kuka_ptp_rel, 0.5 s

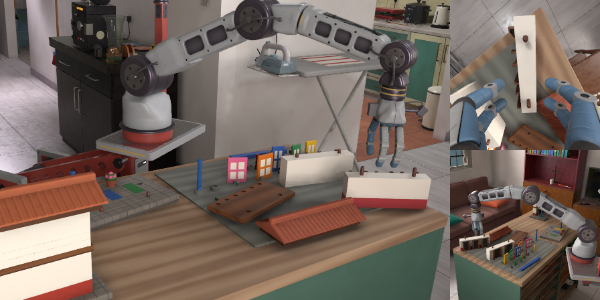R joints 5 56 48 0 77 58, 1029 -68 139, -1 -1 -100, 45 -89 0, 65, tips 18 -40 147, 18 40 146, -18 40 146, -18 -40 146. Torso joints 398. Base. Camera 1217 -1428 603, -39 86 -34, 90 43 5

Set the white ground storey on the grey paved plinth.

PTP_REL {A1 -0.50, A2 3.31, A3 -3.83, A4 0.31, A5 0.22, A6 -1.05}
GRIP(65.0)
